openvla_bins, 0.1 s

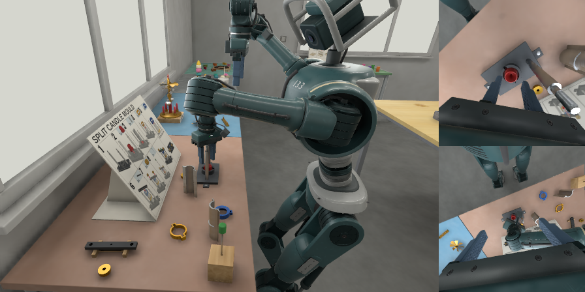R 62 -222 834, -2 90 44, -18 43 -89, 110. L -48 50 1003, -2 90 44, -78 26 -57, 41. Base. Camera 558, 2 -90 -44

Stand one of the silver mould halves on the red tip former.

127 119 147 128 128 128 255 120 123 115 127 118 123 96 128 128 128
